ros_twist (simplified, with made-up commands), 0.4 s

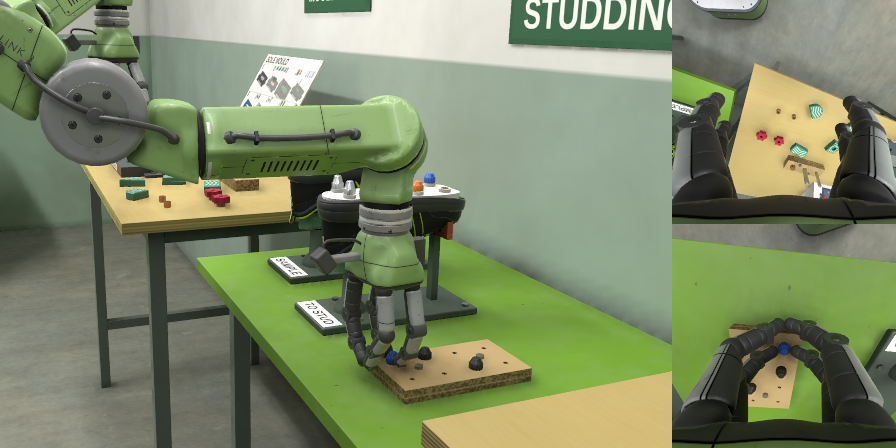R 429 -365 792, 0 0 -100, 24 97 0, 0, tips 18 -6 147, 18 8 147, -18 15 147, -18 -15 147. L 484 350 1006, 0 0 -100, 0 100 0, 126, tips 18 74 147, 18 -74 147, -18 -74 147, -18 74 147. Base. Camera -193 -936 1159, 67 70 -24, 73 -69 2

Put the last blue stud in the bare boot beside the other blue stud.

right_twist: {linear: {x: 0.002, y: 0.000, z: 0.009}, angular: {x: 0.00, y: 0.00, z: 0.00}}
right_gripper: {position: 0.000}
right_thumb: {thumb_x: 0.000, thumb_y: -0.003, thumb_z: -0.004}
right_index: {index_x: 0.000, index_y: -0.003, index_z: -0.006}
right_middle: {middle_x: 0.000, middle_y: -0.019, middle_z: -0.005}
right_ring: {ring_x: 0.000, ring_y: 0.016, ring_z: -0.005}
left_twist: {linear: {x: 0.000, y: 0.000, z: 0.000}, angular: {x: 0.00, y: 0.00, z: 0.00}}
left_gripper: {position: 0.126}
left_thumb: {thumb_x: 0.000, thumb_y: 0.000, thumb_z: 0.000}
left_index: {index_x: 0.000, index_y: 0.000, index_z: 0.000}
left_middle: {middle_x: 0.000, middle_y: 0.000, middle_z: 0.000}
left_ring: {ring_x: 0.000, ring_y: 0.000, ring_z: 0.000}
cmd_vel: {linear: {x: 0.000, y: 0.000}, angular: {z: 0.000}}
